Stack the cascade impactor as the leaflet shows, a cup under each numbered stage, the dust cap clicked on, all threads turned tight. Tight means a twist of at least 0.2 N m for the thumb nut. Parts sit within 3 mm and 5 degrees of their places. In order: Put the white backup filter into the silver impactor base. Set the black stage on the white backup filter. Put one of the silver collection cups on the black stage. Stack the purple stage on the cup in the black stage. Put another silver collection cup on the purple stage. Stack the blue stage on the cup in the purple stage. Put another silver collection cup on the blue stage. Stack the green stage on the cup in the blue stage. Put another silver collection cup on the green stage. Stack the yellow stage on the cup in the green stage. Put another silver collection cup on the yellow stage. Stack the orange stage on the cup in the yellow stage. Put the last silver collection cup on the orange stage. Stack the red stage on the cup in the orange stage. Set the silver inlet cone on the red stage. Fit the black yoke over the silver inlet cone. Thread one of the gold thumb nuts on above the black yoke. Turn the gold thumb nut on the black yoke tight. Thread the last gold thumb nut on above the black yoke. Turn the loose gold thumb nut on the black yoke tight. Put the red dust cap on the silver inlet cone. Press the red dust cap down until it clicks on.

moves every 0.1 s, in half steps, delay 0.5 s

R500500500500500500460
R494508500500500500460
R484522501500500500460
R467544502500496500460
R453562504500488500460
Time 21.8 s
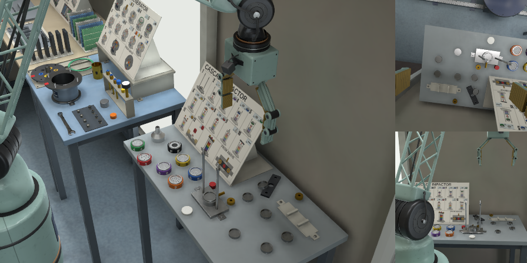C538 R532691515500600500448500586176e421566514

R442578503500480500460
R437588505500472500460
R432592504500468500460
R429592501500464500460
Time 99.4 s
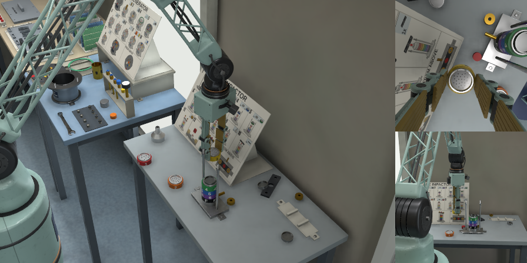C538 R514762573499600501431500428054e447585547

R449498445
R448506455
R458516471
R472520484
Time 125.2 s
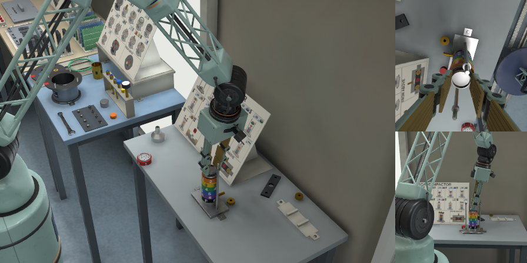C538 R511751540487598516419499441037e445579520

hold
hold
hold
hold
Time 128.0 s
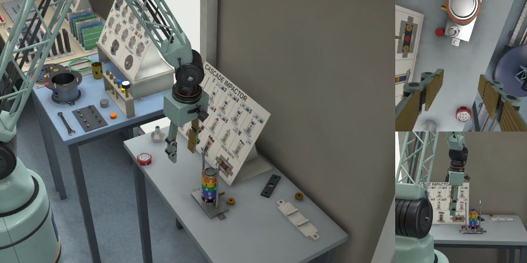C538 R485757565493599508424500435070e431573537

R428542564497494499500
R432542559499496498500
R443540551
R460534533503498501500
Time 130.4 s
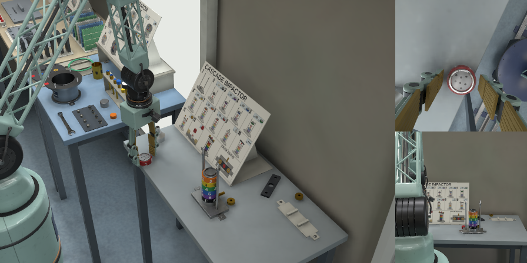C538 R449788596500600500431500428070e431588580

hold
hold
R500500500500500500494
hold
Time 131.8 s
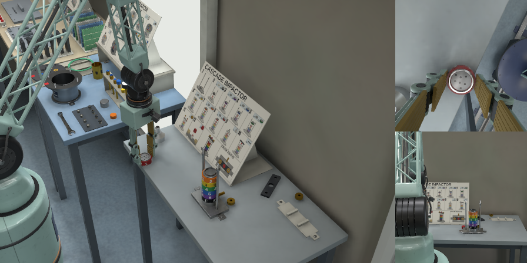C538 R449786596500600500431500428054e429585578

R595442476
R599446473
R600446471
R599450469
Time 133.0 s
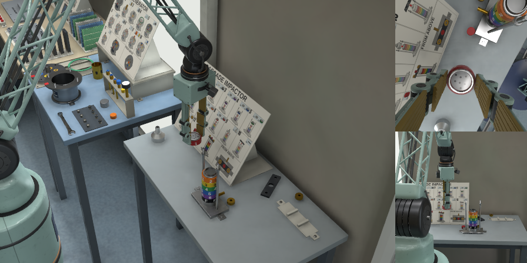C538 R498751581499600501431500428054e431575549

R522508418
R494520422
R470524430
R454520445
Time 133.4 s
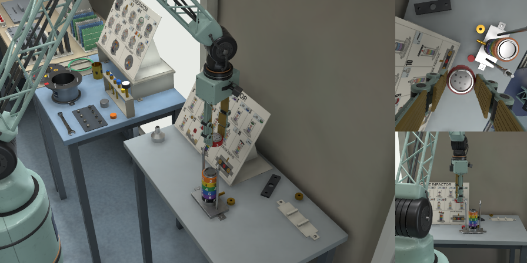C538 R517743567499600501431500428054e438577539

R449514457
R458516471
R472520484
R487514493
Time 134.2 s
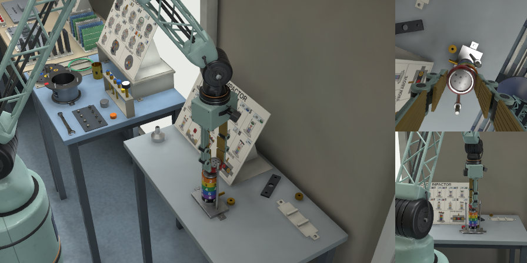C538 R511748542501600501431502428054e435574528

R500514500
R500516500
R498510501
R500508500
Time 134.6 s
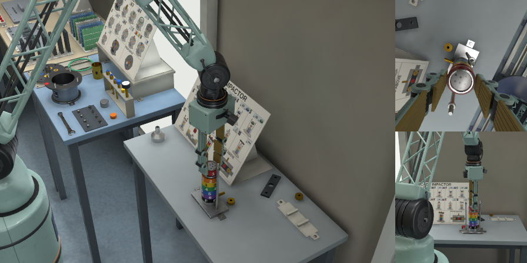C538 R510750542500600500431500428054e436574528

R500508500
R500506500
hold
hold
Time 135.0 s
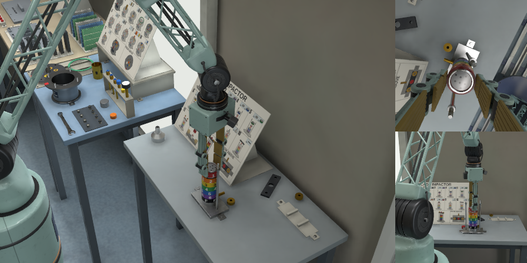C538 R510752542500600500431500428054e437575528

R500502500500500500512
hold
hold
hold
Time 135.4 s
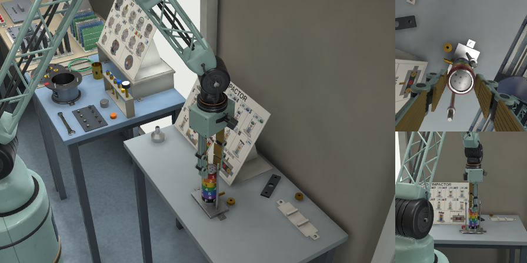C538 R510753542500600500431500428054e438576528

R500492500
R500476500
R495462506
R488460514
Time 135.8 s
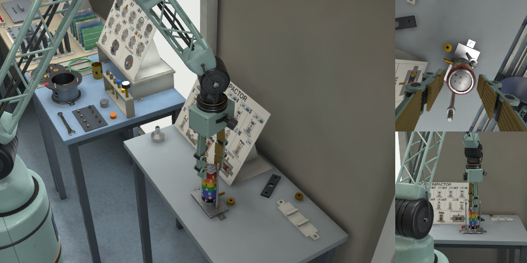C538 R510754542500600500431500428067e438576528

R480468529
R471482542
R466496551498500501467
R464504551
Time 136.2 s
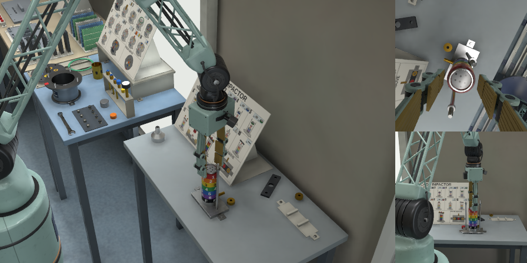C538 R510750542500600500431500428067e437575528

R464510553501500502500
R466514553
R465516557
R463518562
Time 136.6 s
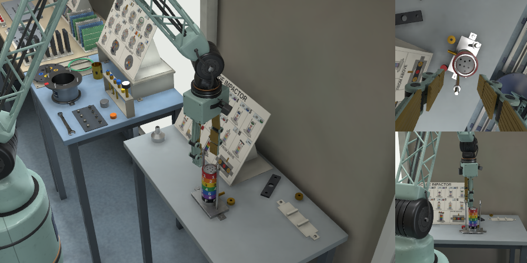C538 R505745548501600500431500428067e430571530

R458522574
R455526583
R453530592
R455534598
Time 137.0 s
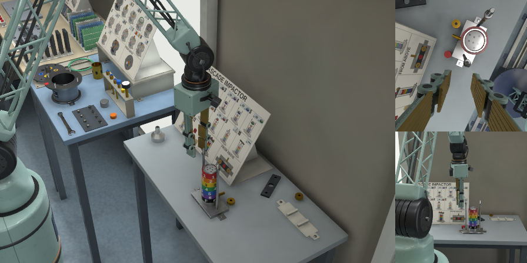C538 R498747560500600499431499428034e427571537

R453534598
R449530598504500501500
R446524595
R442524596
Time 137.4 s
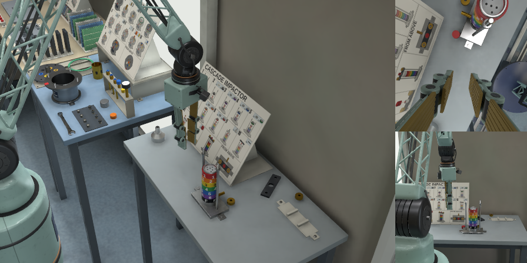C538 R489752576500600498431499428034e426572546

R442524596
R444526597
R447526592
R451528584
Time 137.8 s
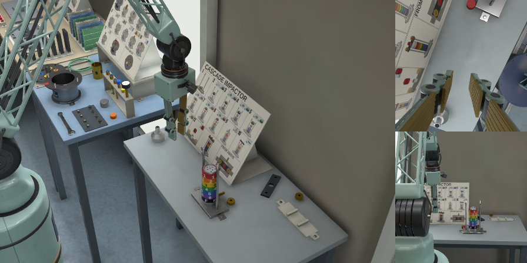C538 R477759599501600498431499428034e424576563

R460526567
R472526544
R487520525
hold
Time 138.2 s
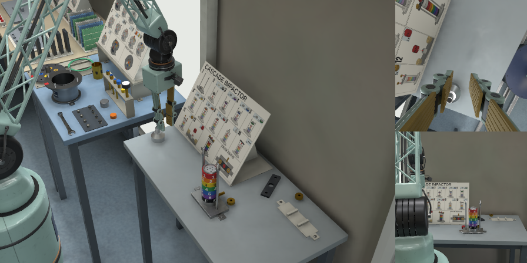C538 R467764616501600498431499428034e421579574

R501502502
hold
hold
R498514501
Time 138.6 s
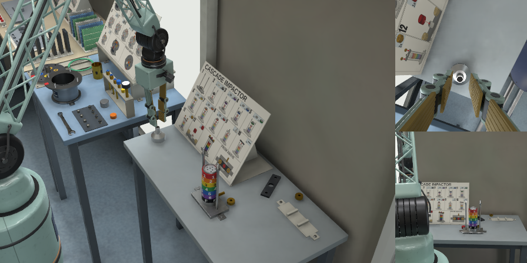C538 R459770629501600499431499428034e418584586

R498528501
R498538501
R498538501
R497530499
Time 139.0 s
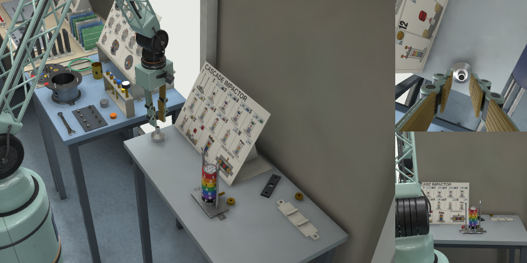C538 R459770629500600500431500428034e419584585

R500524500
hold
R500502500
hold
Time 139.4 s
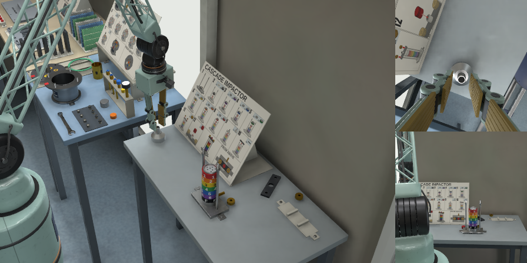C538 R459776630500600500431500428034e421586588

R500500500500500500478
hold
hold
hold
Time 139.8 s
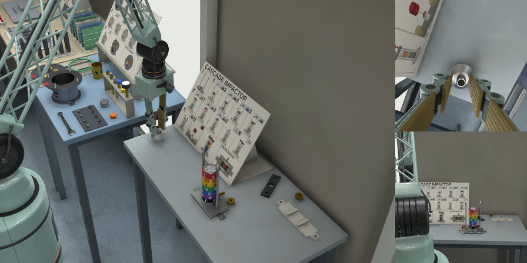C538 R459780630500600500431500428034e424589591

hold
hold
R500500500500500500493
R500500500500500500504
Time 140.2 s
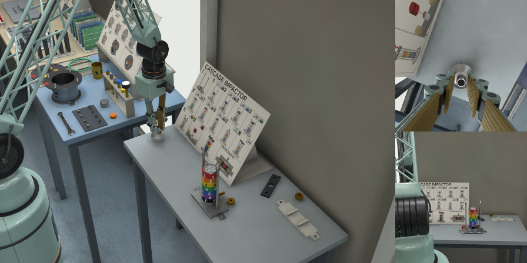C538 R459780630500600500431500428018e424589591

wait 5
R501482497
R506464494
R521446474
R539440456
R556438438
R565444427
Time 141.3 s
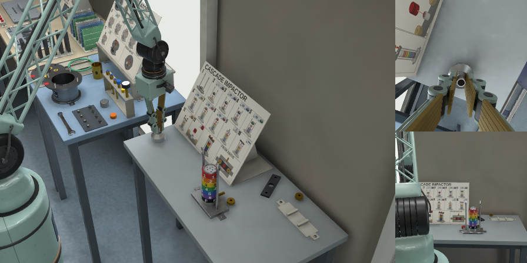C538 R459779630500600500431500428016e423589590

R572454421
R573456418
R574458420
R575460420
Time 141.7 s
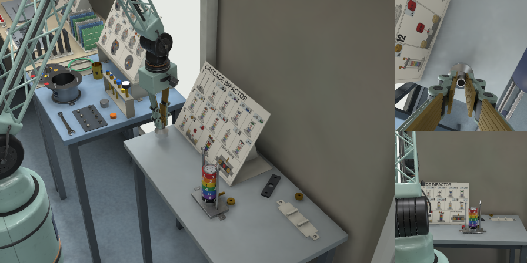C538 R464768623500600501431501428016e421583582

R575462420
R577462419
R577460419
R576460422
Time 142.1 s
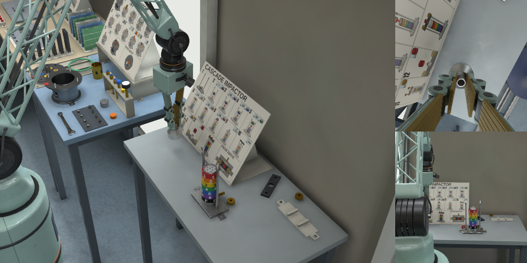C538 R479758606499600502431501428016e424578567

R576458422
R574458422
R568460422
R557466421
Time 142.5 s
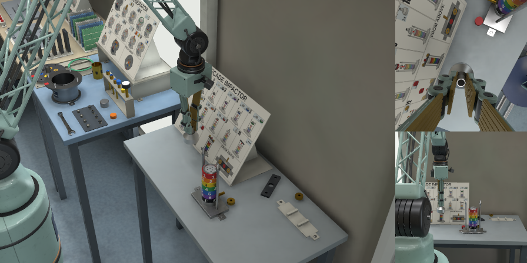C538 R495750590499600502431500428016e428575554

R544472421
R530478421
R509486422
R489492426
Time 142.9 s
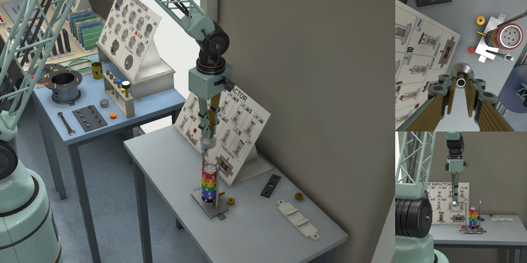C538 R510741573499600501431500428016e431574543

R473498435
R462502447
R465514463
R474520479
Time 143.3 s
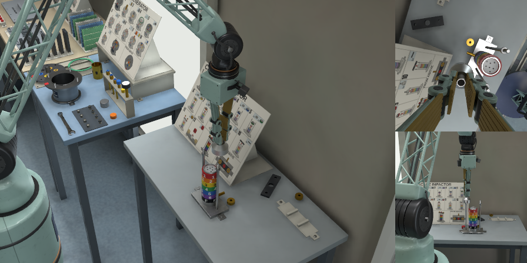C538 R518735556500600501431501428016e432573534

R489516491
hold
hold
hold
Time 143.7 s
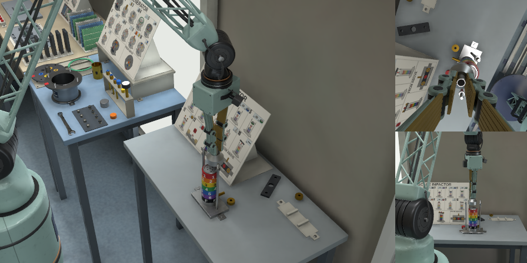C538 R512735543501600501431501428016e428570527

R500506500
R500512500
R500514500
R500512500
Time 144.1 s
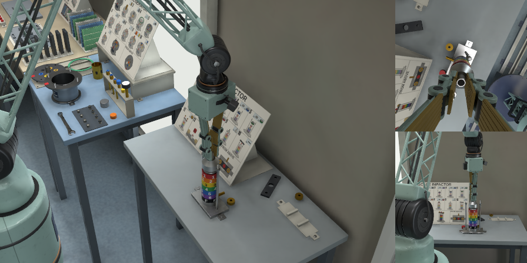C538 R510737542500600500431500428016e427570527

R500510500
R500510500
hold
hold
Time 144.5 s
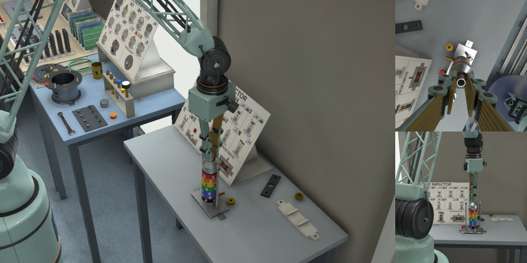C538 R510739542500600500431500428016e428570527

R500500500
hold
hold
hold
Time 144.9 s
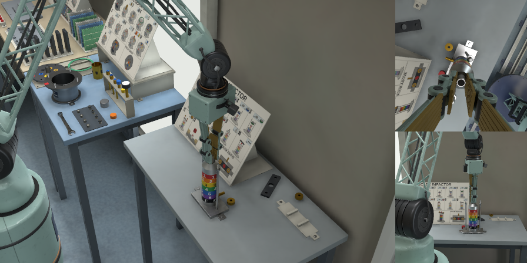C538 R510741542500600500431500428016e430571527

R500500500500500500512
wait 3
R500494500
R500480500
R503464497500502500500
R510452493500506500500
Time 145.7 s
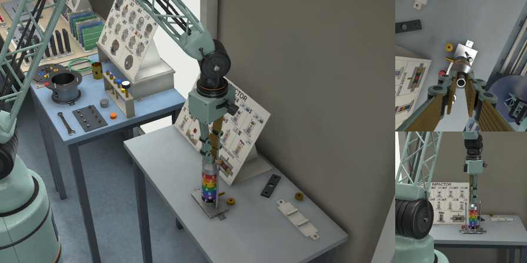C538 R510741542500600500431500428022e430571527

R527450487500514500517
R550458480500522500500
R569480480501528502500
R579506490501534502500
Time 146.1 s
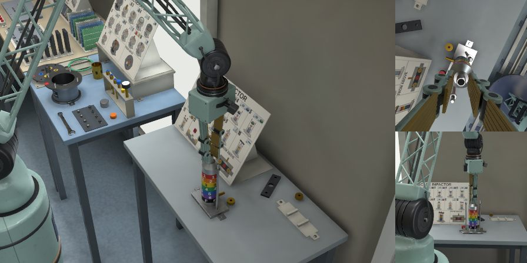C538 R510739542500600500431500428029e429570527

R578526503500538500500
R571542513497538499500
R563550520497538499500
R555554527499538496500
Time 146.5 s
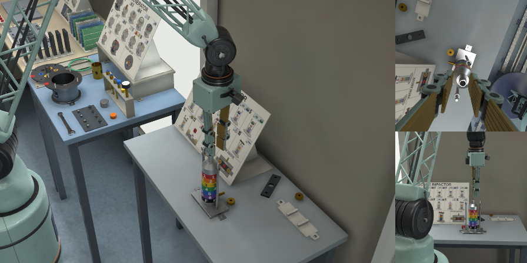C538 R517729538501600500423500437044e428570524

R548558527501540496500
R542560527501540496500
R537564526501538496500
R534564527499538496500
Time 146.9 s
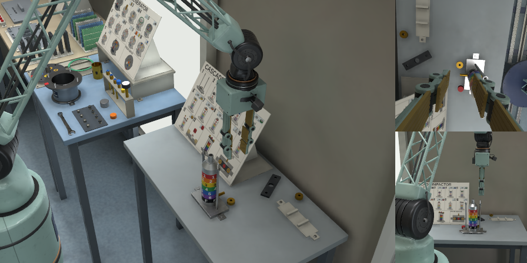C538 R533734539498600500409498460046e443579526

R534564529501538496500
R539566532501538497500
R541564531501538497500
R547566536501538497500
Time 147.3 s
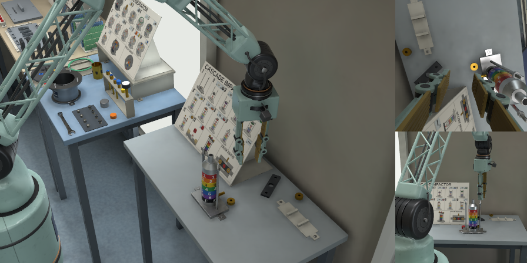C538 R542744544498600500401498484046e452586529

R549568537501538496500
R547568536501534496500
R541566531501528497500
R529554520501518497500
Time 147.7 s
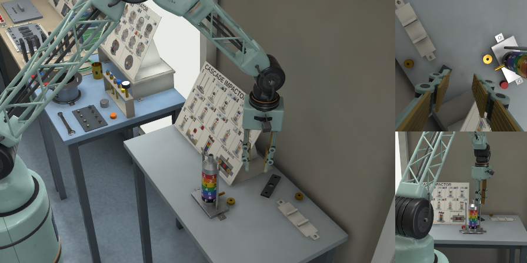C538 R549758550499600500401499512046e463595534

R516536512501510496500
R504516505
hold
hold
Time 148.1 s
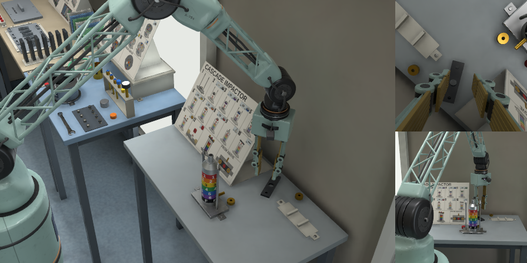C538 R559772557499600500408499538046e474608539

R500512500
R500528500
R500540500
R500540500
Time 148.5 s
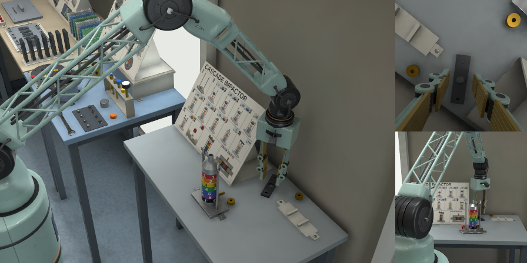C538 R563780560500600500412500547046e479615541

R500532500
R500522500
R500510500
hold
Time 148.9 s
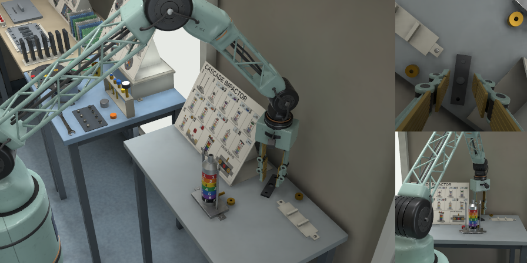C538 R563782560500600500411500546046e480616541

hold
R500498500500500500490
R500500500500500500479
hold
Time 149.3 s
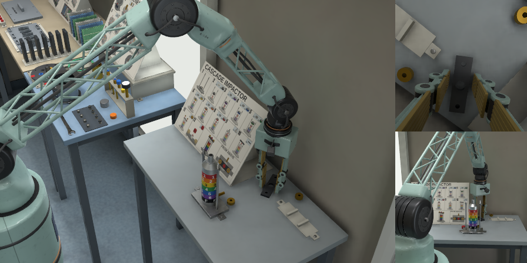C538 R563789560500600500411500546046e483620542

hold
hold
hold
R500500500500500500492
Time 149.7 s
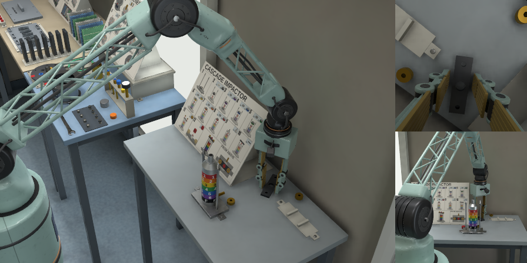C538 R563790560500600500411500546044e483620542

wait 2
R500484500
R497466497500496500500
R486442488500488500500
R474426477501480502500
R463414468501472502500
R456410461499468503500
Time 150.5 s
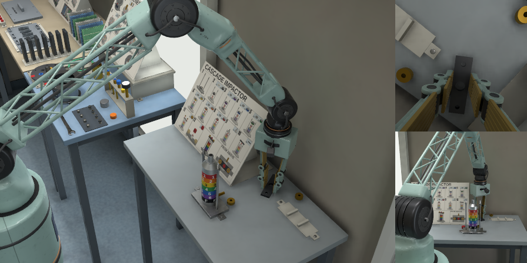C538 R563789560500600500411500546031e483619542

R453414462499464503500
R453416464499462504500
R454422466499462504500
R453424469497462505500
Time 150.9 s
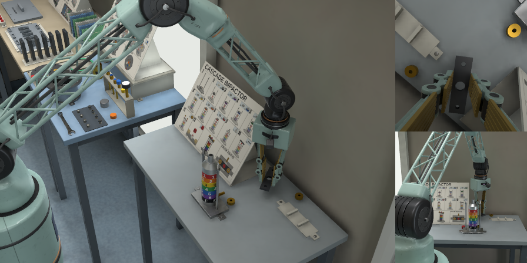C538 R559777557501600500407501537031e477612540

R451424478497462503500
R448424487499462503500
R439426494499462504500
R434428498499462504500
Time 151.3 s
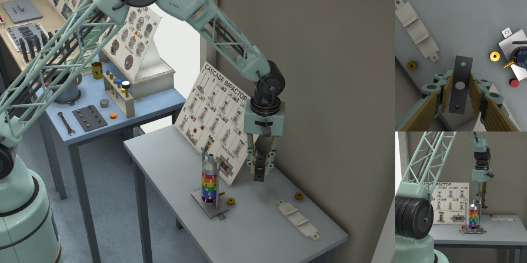C538 R550759549502600501401502511031e464596533

R424438492499462504500
R413454483499464503500
R413476475499470503500
R419492475499476504500
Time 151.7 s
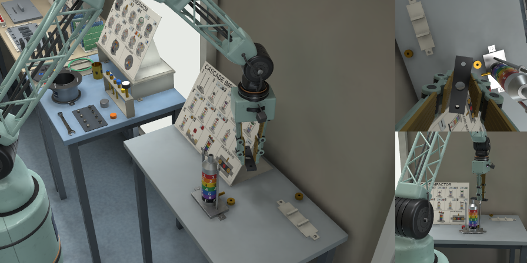C538 R537741545502600500402502480031e446581529

R443510480500484506500
R465518488499490504500
R486516494
hold
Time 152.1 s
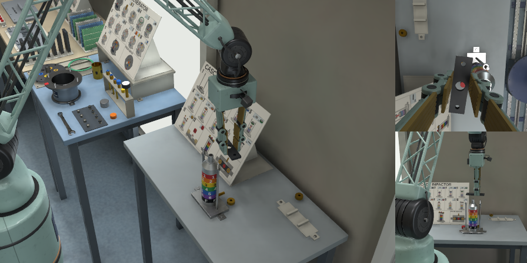C538 R523732543502600500409502458031e434573527

hold
hold
R500502500
R500506500
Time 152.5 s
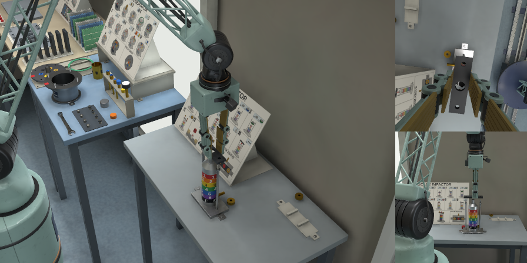C538 R512734539501600500415501448031e426568525

R498510501
R498512501
R500510500
R502510499
